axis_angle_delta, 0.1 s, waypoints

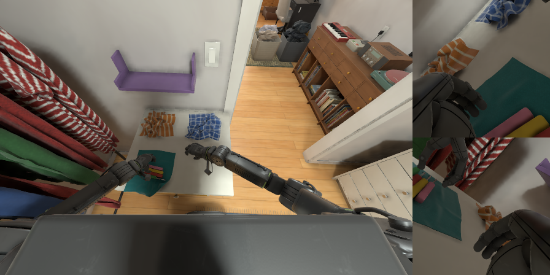R 433 88 887, 16 30 -94, 44 83 34, 30, tips 13 18 104, 18 61 105, 3 61 105, -11 61 103, -23 62 91. L 382 289 876, 0 -1 -100, -99 15 0, 44, tips 13 -11 105, 18 -68 105, 3 -68 106, -10 -68 102, -23 -70 92. Base. Head 0 57. Camera 129 18 1547, 54 -1 -84, 0 -100 1

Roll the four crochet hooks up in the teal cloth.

right position: 0.0 -0.1 0.0; rotation: 0.15 -0.19 -0.97 0.4; gripper: 3.1; thumb: 0.0 0.0 0.0; little: 0.0 -0.1 0.0
left position: 1.5 0.2 -2.5; rotation: 0.02 0.01 -1.00 1.2; gripper: 4.4; thumb: 0.0 0.0 0.0; index: 0.0 0.1 0.0; ring: 0.0 0.0 0.0; little: 0.0 0.0 0.0
base: 0.0 0.0 0.1
head: 0.2 -0.6
